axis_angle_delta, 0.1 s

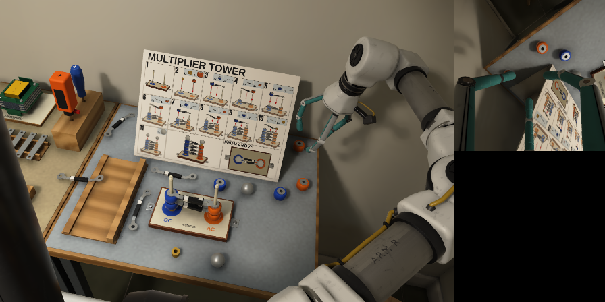R 691 -323 145, 12 19 -97, -45 88 12, 62, tips 0 -37 199, 32 19 200, -32 18 199. Base. Camera -75 -163 870, 67 5 -74, 17 -98 9

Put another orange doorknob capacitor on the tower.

position: 6.5 -0.8 -3.7; rotation: 0.15 0.01 -0.99 7.3; gripper: 6.2; thumb: 0.0 0.0 0.0; index: 0.0 0.0 0.0; middle: 0.1 0.0 0.0
base: 0.0 0.0 0.0
